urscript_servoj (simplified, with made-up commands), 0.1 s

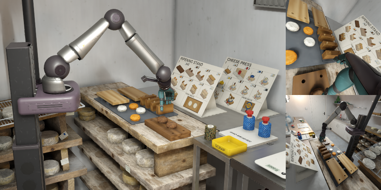R joints -17 55 -19 87 -103 -49 60, 593 150 100, 1 1 -100, 36 93 2, 96, tips 15 -12 123, 21 106 124, 3 106 126, -13 107 122, -28 105 102. Torso joints 838. Base. Camera 156 -1744 768, 16 94 -30, 99 -17 0
servoj([-0.3015, 0.9581, -0.3388, 1.5234, -1.7960, -0.8632, 1.0473])
rq_move(0)
set_thumb([0.015, -0.012, 0.123])
set_index([0.021, 0.106, 0.124])
set_middle([0.003, 0.106, 0.126])
set_ring([-0.013, 0.107, 0.122])
set_little([-0.028, 0.105, 0.102])
set_torso([0.838])
set_base([0.000, 0.000, 0.0000])

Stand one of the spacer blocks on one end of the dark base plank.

servoj([-0.3616, 0.9324, -0.3242, 1.5732, -1.6706, -0.7040, 1.1466])
set_index([0.021, 0.105, 0.124])
set_middle([0.004, 0.105, 0.125])
set_ring([-0.012, 0.107, 0.122])
set_little([-0.029, 0.105, 0.102])
